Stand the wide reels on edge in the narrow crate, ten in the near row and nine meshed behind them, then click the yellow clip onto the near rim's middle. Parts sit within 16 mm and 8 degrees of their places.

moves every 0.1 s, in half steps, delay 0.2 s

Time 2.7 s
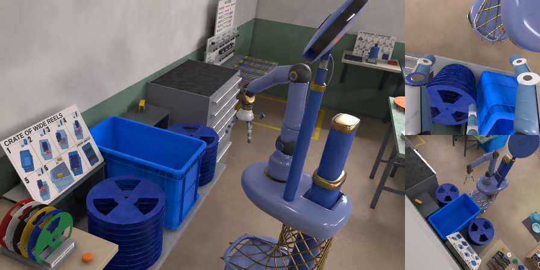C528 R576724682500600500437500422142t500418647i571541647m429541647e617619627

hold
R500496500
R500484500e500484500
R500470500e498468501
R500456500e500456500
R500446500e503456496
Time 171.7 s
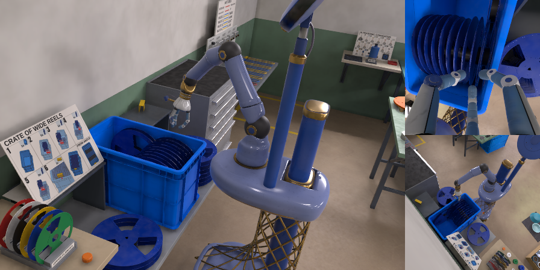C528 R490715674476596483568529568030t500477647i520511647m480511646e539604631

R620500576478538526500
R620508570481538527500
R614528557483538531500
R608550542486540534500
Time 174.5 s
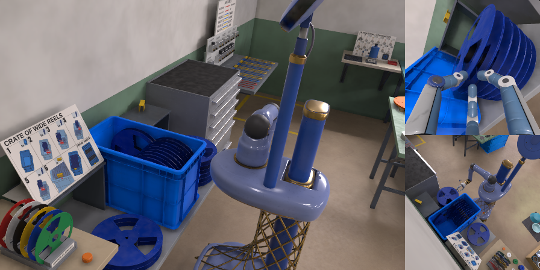C528 R552781709409519536518598493021t500482647i516509647m483510646e607688680

R483498507t500505500i495497500m504497500
R489498505t500505500i495497500m504497500
Rt500505500i495497499m504497500
Rt500505500i494497499m504498500
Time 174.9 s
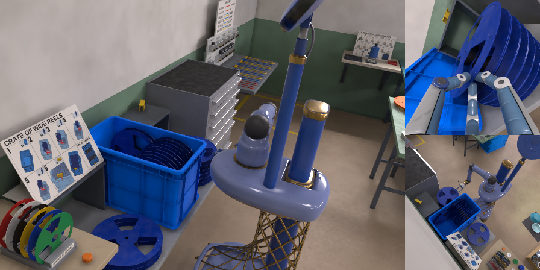C528 R547781711409519536518598493009t500488647i510506647m488507647e604688682

Rt500499500i495497499m505497500
Rt500499499m505497499
R498498501m506496499
R500482500499500498500t500510496i490493493m510494494
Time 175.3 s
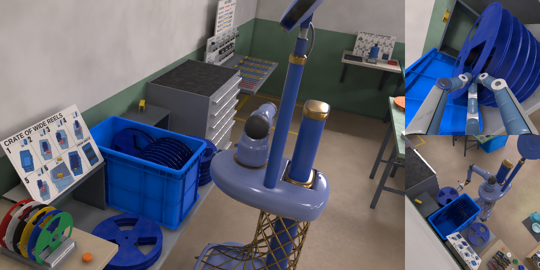C528 R546781712409519536518598493003t500489647i506505648m491506648e603688682

R501460502498500496500t500524486i473483477m526484478
R503434503498498494500t500535474i461477456m537478458
R503414507496496491500t500536470i459475450m539477452
R504390516496490486500t500535471i460476451m538477453
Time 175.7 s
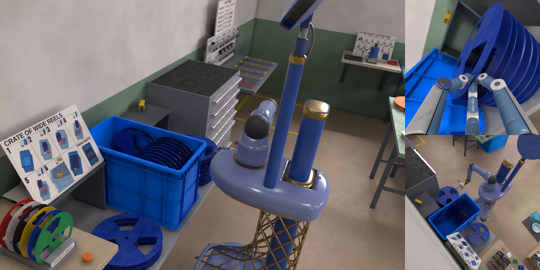C528 R546776712409521536520598492000t500492646i505504647m494504646e603683682

R504372524494482481500t500534472m538477455
R502362532493476477500
R498362538492472475500i461475452
R493364542494470474500
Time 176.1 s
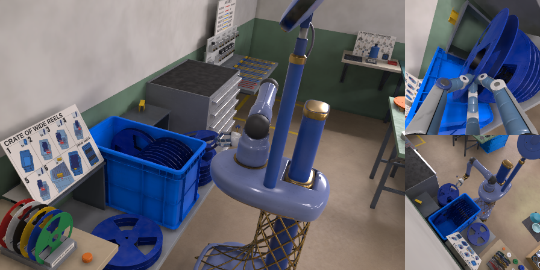C528 R547753715410533527532594491000t500493645i504504646m495504646e599656682

R490362543496468474500i461475452
R486362538497468473500
R480362536499468472500
R476362536501468471500
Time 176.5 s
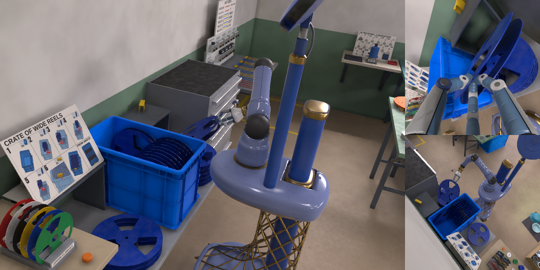C528 R546725723415552507552585496000t500493646i504505646m495504646e586629674

R472362531503468471500
R465364525505466470500
R456370520507466471500
R444382510510464472500
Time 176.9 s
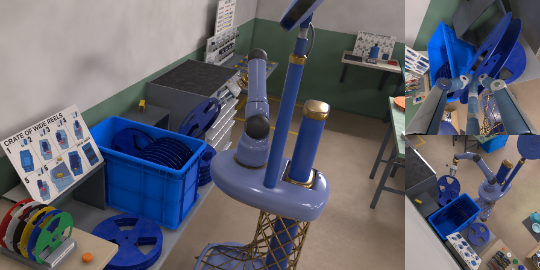C528 R542697729429570490569571511000t500493646i504505646m495504646e575616665

R435394501513464473500
R430404492516464476500
R429410484519466477500
R427414474521466478500
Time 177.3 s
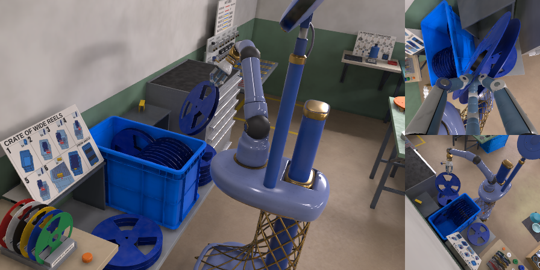C528 R531674730450585481577553535000t500493646i504505646m495504646e566614661

R423418465524466479500
R413428452525466483500
R403438438526466485500
R396450426526468489500
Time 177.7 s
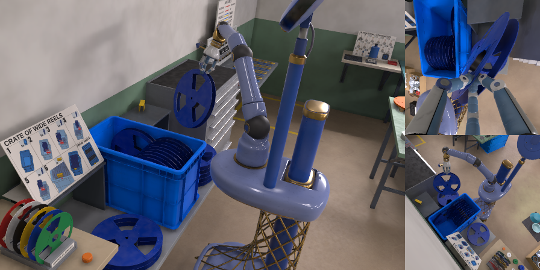C528 R516657725469594486573532560000t500493646i504504646m495504646e556612657

R394460421525472492500
R396466415524474496500
R397472413525476498500
R399478408525480498500
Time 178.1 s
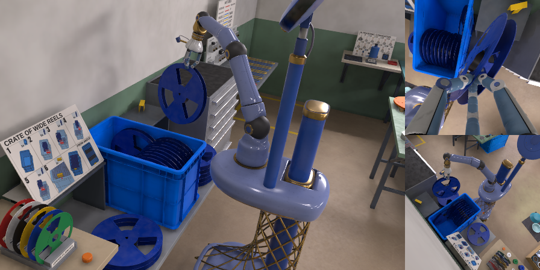C528 R494647710479598499559514580000t500493645i504504646m495504646e547606644

R403486406522482500500
R411494409518486501500
R421500418514490503500
R432506429512492504500
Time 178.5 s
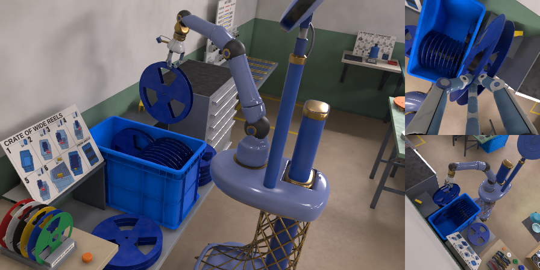C528 R473644691480597512546499589000t500493645i504504646m495504646e543601629

R442510439510494504500
R453514450508494503500
R462516460508496503500
R473514470505498502500
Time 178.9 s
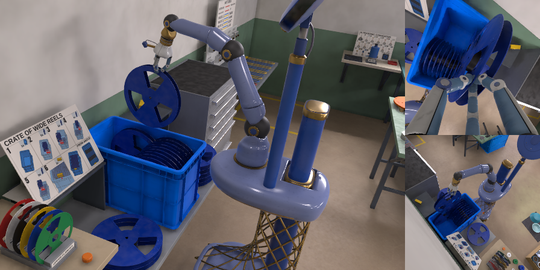C528 R459646677477595519542492590000t500493645i504504646m495504646e540600621

R480510478503498503500
hold
R498500496
hold
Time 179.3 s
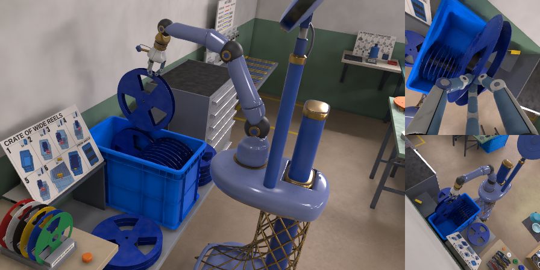C528 R453649671476594522540489591000t500493645i504504646m495504646e539600618

hold
R494510507502498499500
R486526512502496499500
R476544521500494500500
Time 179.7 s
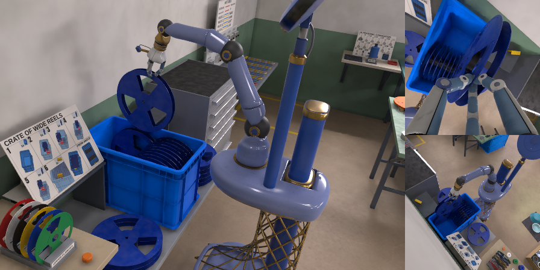C528 R453649671475594522540489591000t500493645i504504646m495504646e539600618

R471558525501492502500
R465576530501492502500
R460592529503494501500
R462602522
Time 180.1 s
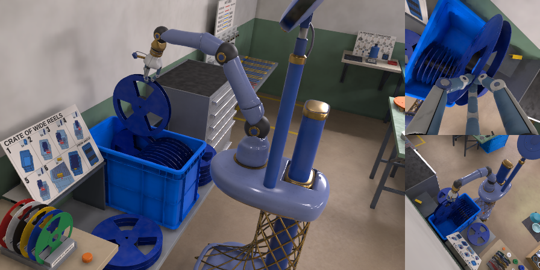C528 R448660675475595521535489593000t500493645i504504646m495504646e535603621

R469606513
R479608507
R485612506
R489614505
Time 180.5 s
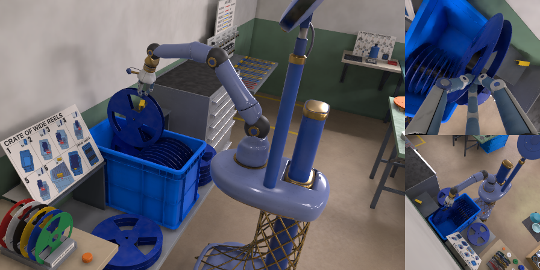C528 R440682680475595521534488593000t500493645i504504646m495504646e526610625

R491614504
R492612501
R494612500
R497614499
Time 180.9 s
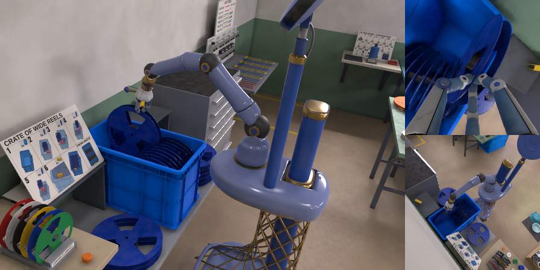C528 R438706681475595521534488593000t500493645i504504646m495504646e519617628

R498610501
R502588504
R505562507503500501500
R505542507504500500500
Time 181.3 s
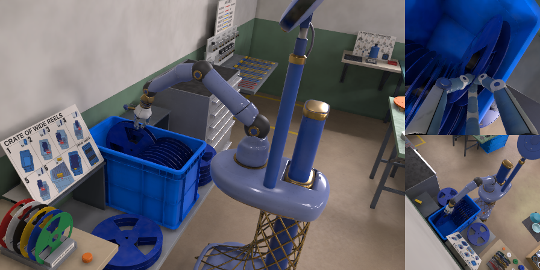C528 R437729681475595521533488594000t500493645i504504646m495504646e512627631

R503534507504500500500
R502528504
R503520503503500501500
R503516501
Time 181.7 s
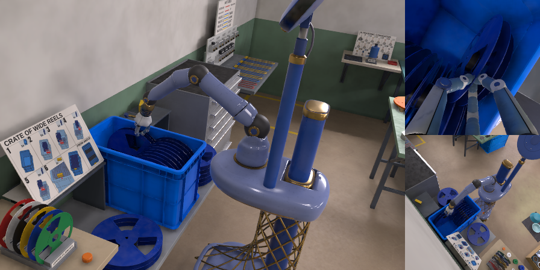C528 R437739683475594523533486593000t500493645i504504646m495504646e509632632

R500514500
hold
hold
R502498499
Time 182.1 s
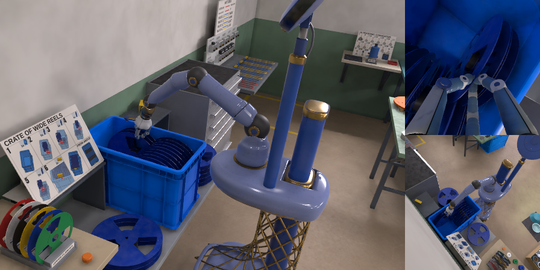C528 R438743683475594523533486593000t500493645i504504646m495504646e508635633

hold
hold
R500500500
R500502500
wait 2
R500504500t500519488i476485480m523486481
R500506500t500499500i499500500m501500500
R500504500499500498500i501500500m499500500
R500502500t500499500i501500500m499500500
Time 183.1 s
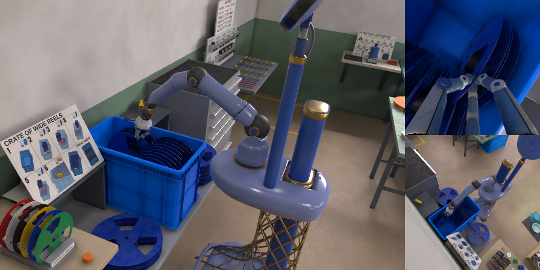C528 R438743683475594523533486593000t500493645i504505646m495504646e508635633

R500492500t500499500i501500499m499500499
R502474499t500498500i501500499m499500499
R509430496496502500500t500491500i510504499m493503500
R525390492488506498500t500484500i516507499m489506500
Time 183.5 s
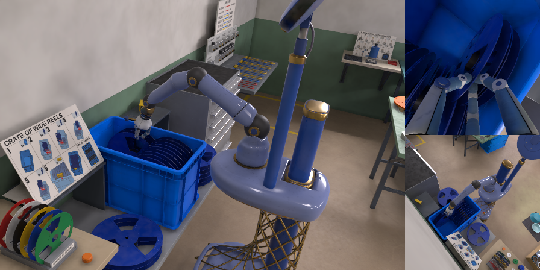C528 R438742683476594523533486593004t500490646i506507647m492506647e508635633

R560390482478512494500t500488500i513506500
R591414473469518489500t500495500i507503500
R615440479465522489500
R628458495462528492500m498500500
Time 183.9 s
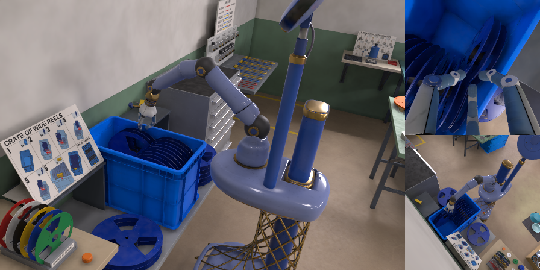C528 R446723680479597515539495592029t500476646i519512646m482511646e516623632

R634476516461532501500
R637488534463534509500
R639494542464534513500
R638496545466536516500
